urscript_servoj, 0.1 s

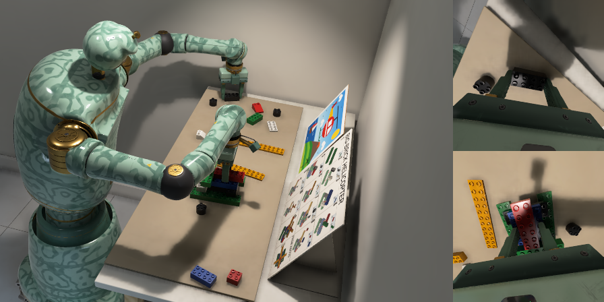R joints 106 20 -82 92 -133 121 36, 551 -61 83, 2 0 -100, -10 -99 0, 40. L joints 88 72 -68 83 121 -113 -27, 533 512 27, 0 0 -100, 96 28 0, 62. Torso joints 168. Base. Camera 569 -1273 1084, -2 80 -60, 99 7 7
servoj([1.8517, 0.3519, -1.4284, 1.6005, -2.3214, 2.1052, 0.6259]) # right
rq_move(161) # right
servoj([1.5371, 1.2622, -1.1922, 1.4476, 2.1126, -1.9737, -0.4731]) # left
rq_move(110) # left
set_torso([0.168])
set_base([0.000, 0.000, 0.0000])

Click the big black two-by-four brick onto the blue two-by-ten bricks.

servoj([1.8551, 0.3516, -1.4277, 1.6013, -2.3196, 2.1080, 0.6259]) # right
servoj([1.5435, 1.2642, -1.1913, 1.4495, 2.1202, -1.9846, -0.4674]) # left
rq_move(133) # left
